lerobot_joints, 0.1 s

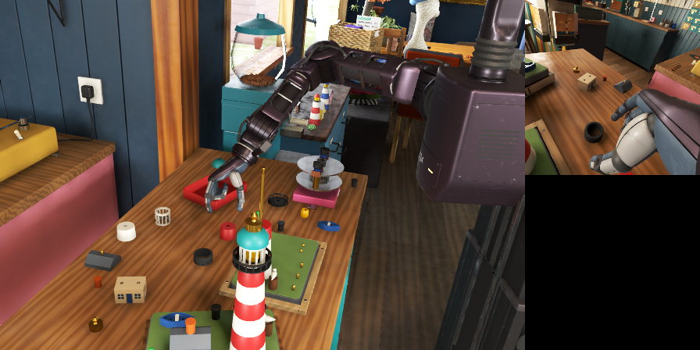R joints 95 49 -122 106 57 -21 78, 517 -93 115, -10 45 -89, 98 20 -1, 36, tips 13 6 105, 12 73 105, 6 37 62, -8 33 55, -18 32 50. Torso joints 739. Base. Camera 440 832 652, 0 -90 -44, -100 -2 5
{"j1.pos": 94.5, "j2.pos": 48.8, "j3.pos": -121.5, "j4.pos": 105.6, "j5.pos": 57.0, "j6.pos": -20.9, "j7.pos": 77.9, "grip.pos": 44, "thumb_x.pos": 12.7, "thumb_y.pos": 6.3, "thumb_z.pos": 104.6, "index_x.pos": 12.4, "index_y.pos": 72.5, "index_z.pos": 105.3, "middle_x.pos": 5.6, "middle_y.pos": 36.8, "middle_z.pos": 61.7, "ring_x.pos": -8.1, "ring_y.pos": 33.4, "ring_z.pos": 55.3, "little_x.pos": -17.9, "little_y.pos": 32.5, "little_z.pos": 49.6, "t1.pos": 739.1, "forward.pos": 0.0, "left.pos": 0.0, "turn_left.pos": 0.0}

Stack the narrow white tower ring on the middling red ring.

{"j1.pos": 93.3, "j2.pos": 49.7, "j3.pos": -120.7, "j4.pos": 102.9, "j5.pos": 56.7, "j6.pos": -20.9, "j7.pos": 78.7, "grip.pos": 44, "thumb_x.pos": 12.7, "thumb_y.pos": 5.9, "thumb_z.pos": 104.6, "index_x.pos": 12.6, "index_y.pos": 72.6, "index_z.pos": 105.3, "middle_x.pos": 5.7, "middle_y.pos": 36.8, "middle_z.pos": 61.2, "ring_x.pos": -8.1, "ring_y.pos": 33.6, "ring_z.pos": 54.6, "little_x.pos": -17.7, "little_y.pos": 32.5, "little_z.pos": 49.8, "t1.pos": 739.1, "forward.pos": -0.1, "left.pos": 0.2, "turn_left.pos": 0.0}
